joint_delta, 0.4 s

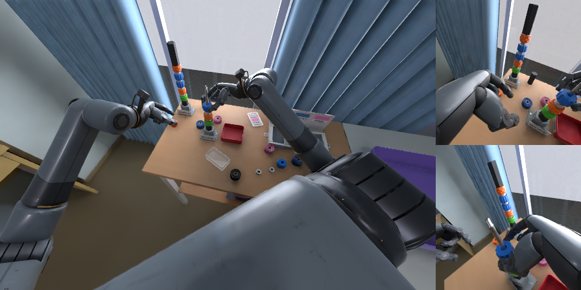R joints 1 41 4 128 65 -67 53, 532 -210 187, 2 78 -63, 99 -11 -11, 20, tips 17 21 123, 26 70 125, 6 45 63, -14 42 57. L joints 37 33 -30 105 -131 67 -113, 543 -57 177, -10 -67 -73, -99 -2 15, 21, tips 17 -21 124, 26 -72 125, 6 -44 75, -13 -40 66. Torso joints 596. Base. Head -27 56. Camera 113 -33 579, 50 -26 -83, -46 -89 0

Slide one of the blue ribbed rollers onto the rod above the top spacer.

R505501497477528502460485t502510498i499489497m500500500r500499501 Lt500500500i500500500m500500500r500500500 B500500500 E501500
